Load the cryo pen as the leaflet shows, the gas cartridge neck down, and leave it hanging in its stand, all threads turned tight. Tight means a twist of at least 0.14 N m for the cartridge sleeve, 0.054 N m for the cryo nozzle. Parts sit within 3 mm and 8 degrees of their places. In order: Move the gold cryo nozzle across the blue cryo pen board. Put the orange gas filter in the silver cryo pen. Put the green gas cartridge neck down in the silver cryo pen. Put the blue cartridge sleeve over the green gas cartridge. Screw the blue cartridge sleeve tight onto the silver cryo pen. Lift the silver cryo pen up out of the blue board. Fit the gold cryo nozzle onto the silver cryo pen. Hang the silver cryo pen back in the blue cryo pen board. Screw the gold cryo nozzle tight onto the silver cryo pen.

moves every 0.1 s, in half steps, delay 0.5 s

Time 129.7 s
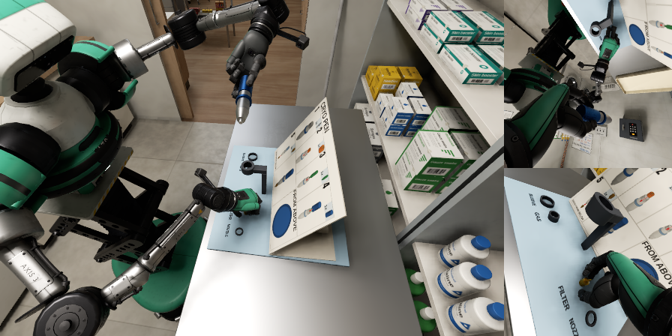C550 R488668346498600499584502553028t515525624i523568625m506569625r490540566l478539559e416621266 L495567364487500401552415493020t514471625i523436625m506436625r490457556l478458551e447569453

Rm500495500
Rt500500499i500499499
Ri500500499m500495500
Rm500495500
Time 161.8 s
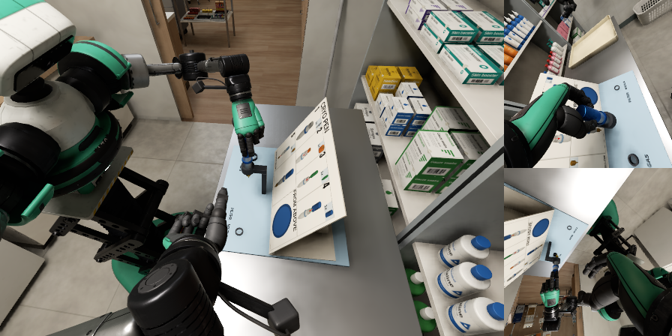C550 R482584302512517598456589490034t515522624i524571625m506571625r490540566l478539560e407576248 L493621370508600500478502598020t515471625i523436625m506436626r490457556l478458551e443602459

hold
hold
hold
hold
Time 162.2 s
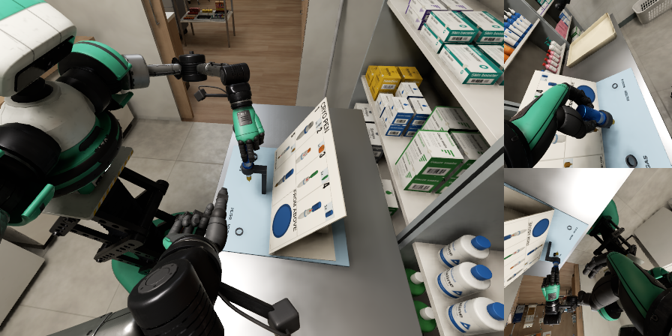C550 R482584302512517598456589490034t515522624i524571625m506571625r490540566l478539560e407576248 L493625370508600500478502598020t514471625i523436625m506436626r490457556l478458551e442603460

L500500500500502500500t501484495i499509497m500508497
L500500500500504500500t501500500i500501500m500501500
L500500500500504500500t500501500i500499500m500499500
Lt500501500i500498500m500498500
Lt500501500i500498500m500498500
L498498502t500502500i500497500m500497500
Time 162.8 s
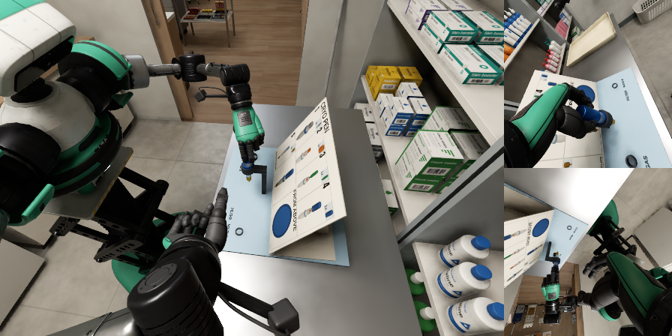C550 R482584302512517598456589490034t515522624i524571625m506571625r490540566l478539560e407576248 L493625370508600500478502598020t514471625i523436625m506436626r490457556l478458551e442603460

L498492500500498500500t500508499i500491500m500492499r500502504l500501503
L500486500500496500500t501513499i500486500m500488499r500501503
L500476500t501510499i500489500r500502507l501502506
L500468500t501506500i500495500r500500504l500501503
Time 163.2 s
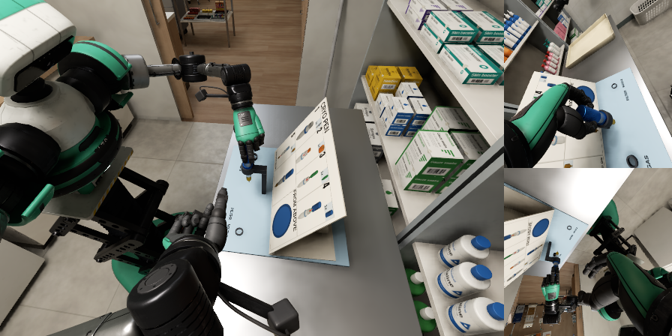C550 R482584302512517598456589490034t515522624i524571625m506571625r490540566l478539560e407576248 L493625370508600500480502598025t514474625i523434625m506434626r490457556l478458551e443604460

L498458504r500500504
L495450511r500500502l500500502
L492442523r500500502
L489438533t500499500r500500502
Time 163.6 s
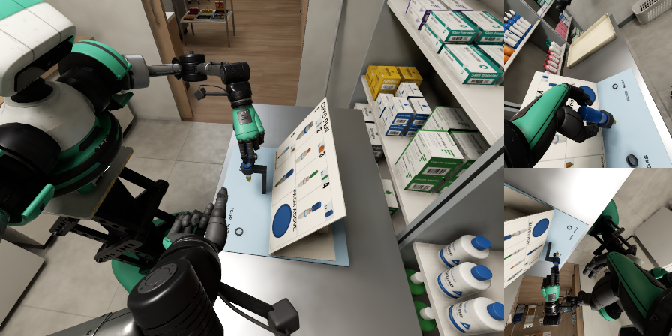C550 R482584302512517598456589490034t515522624i524571625m506571625r490540566l478539560e407576248 L493622370508600500479502598048t515485624i523421625m506423625r490458560l478460554e443603460

L487440546r500500502l501500502
L484444554r500501501
L482450560r500501501
L482456560
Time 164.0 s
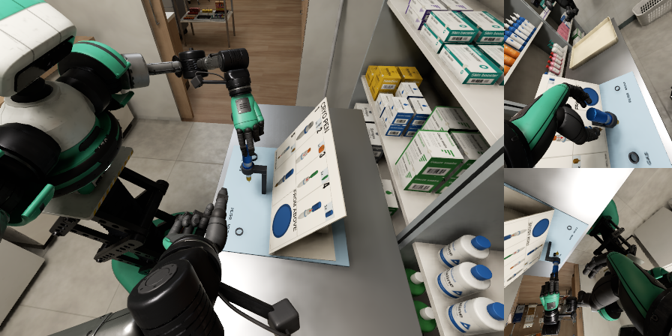C550 R482584301512517598456589490034t515522624i524571625m506571625r490540566l478539560e407576248 L492612372508600500479502598051t515486624i523421625m506421625r490459564l478461557e444599460

L483466552e475480531
L486472542
L491480529
L494488519
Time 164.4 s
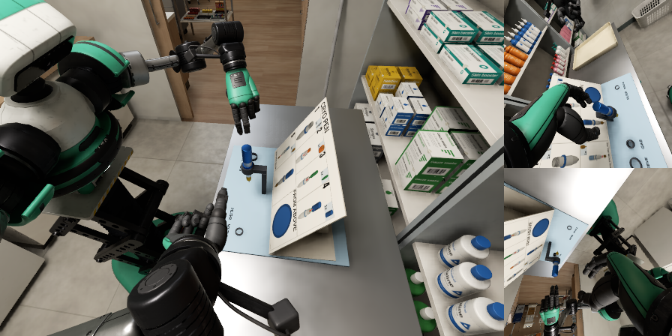C550 R482584302512517598456589490034t515522624i524571625m506571625r490540566l478539560e407576248 L489601383508600500479502598050t515486624i523421625m506421625r490459566l479461559e440595466

L497494510
hold
hold
hold
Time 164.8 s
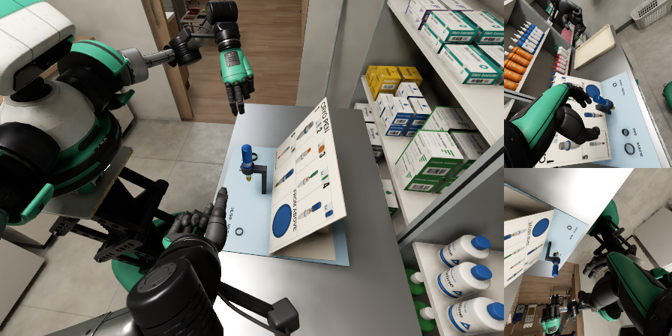C550 R482584302512517598456589490034t515522624i524571625m506571625r490540566l478539560e407575248 L486594392508600500479502598050t515486624i523421625m506421625r490460566l479461559e436592471

hold
hold
hold
hold
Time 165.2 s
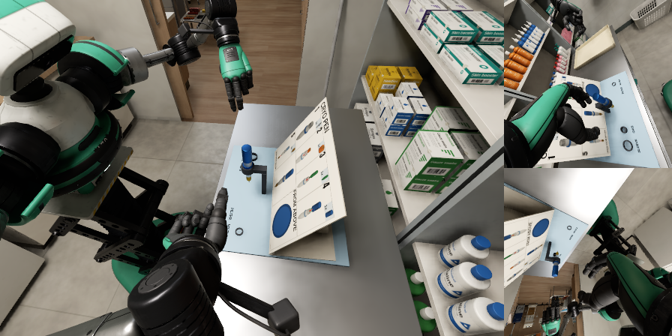C550 R482584302512517598456589490034t515522624i524571625m506571625r490540566l478539560e407575248 L486594394508600500479502598050t515486624i523421625m506421625r490460566l479461559e435591472

hold
hold
hold
hold
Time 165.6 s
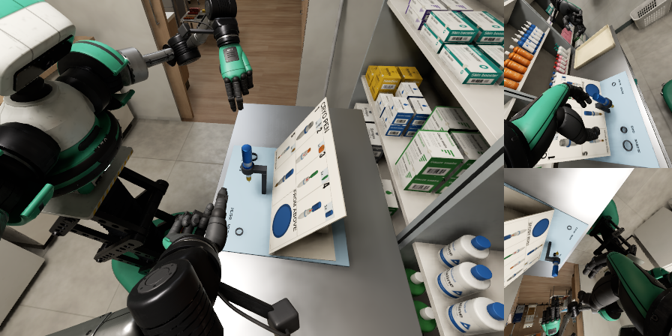C550 R482584302512517598456589490034t515522624i524571625m506571625r490540566l478539560e407575248 L486594394508600500479502598050t515486624i523421625m506421625r490460566l479461559e435591472

hold
hold
hold
hold
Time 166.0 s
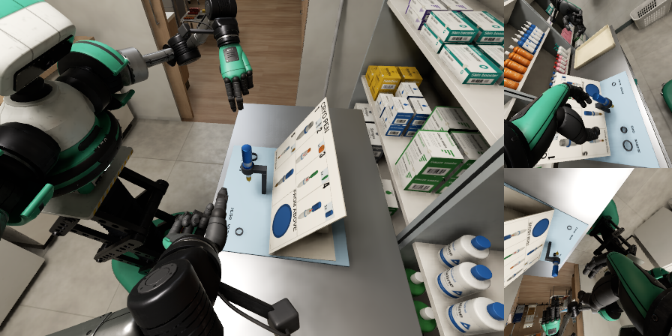C550 R482584302512517598456589490034t515522624i524571625m506571625r490540566l478539560e407575248 L486594394508600500479502598050t515486624i523421625m506421625r490460566l479461559e435591472

done
